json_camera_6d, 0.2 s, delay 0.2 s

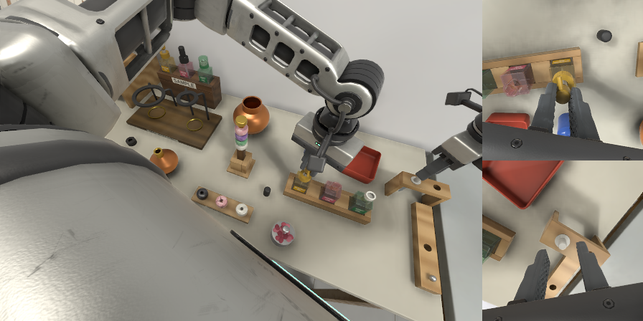R 422 23 439, 0 54 84, 92 -32 21, 34. L 156 16 447, 1 54 84, -72 -58 38, 16. Base. Head 37 57. Camera 503, 0 -54 -84
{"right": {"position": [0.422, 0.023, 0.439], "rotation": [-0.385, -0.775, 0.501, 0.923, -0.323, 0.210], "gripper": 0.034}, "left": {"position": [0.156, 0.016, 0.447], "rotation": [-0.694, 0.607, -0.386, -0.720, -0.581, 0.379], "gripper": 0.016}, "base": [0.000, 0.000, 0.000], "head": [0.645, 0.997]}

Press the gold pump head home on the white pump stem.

{"right": {"position": [0.422, 0.023, 0.439], "rotation": [-0.385, -0.775, 0.501, 0.923, -0.323, 0.210], "gripper": 0.034}, "left": {"position": [0.156, 0.018, 0.450], "rotation": [-0.695, 0.605, -0.389, -0.719, -0.584, 0.377], "gripper": 0.008}, "base": [0.000, 0.000, 0.000], "head": [0.644, 0.997]}
